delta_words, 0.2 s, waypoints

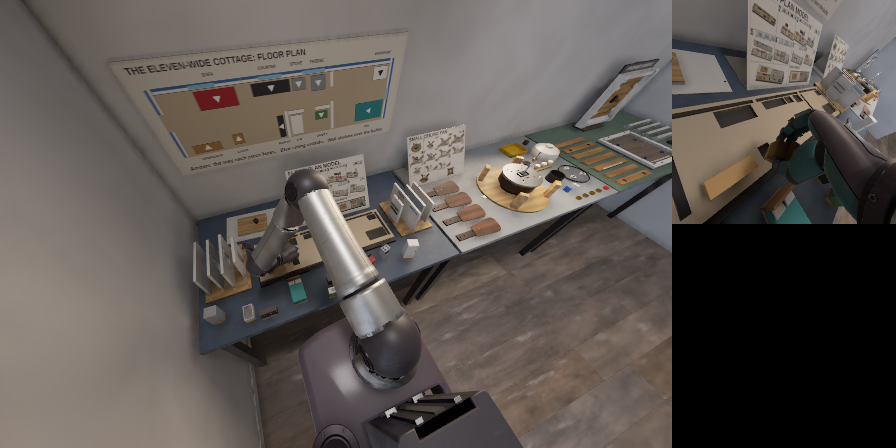R -203 840 481, -3 99 15, 58 -11 81, 24, tips 15 29 124, 24 67 125, 6 67 125, -10 42 56, -22 42 51. Base. Camera 942, 0 78 62, 100 0 0

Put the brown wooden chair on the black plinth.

R right 10 down 13 away 19 tipaway 1 cw 20 close 14t504532486i498481494m499483493r500499501l500500500 B500500500
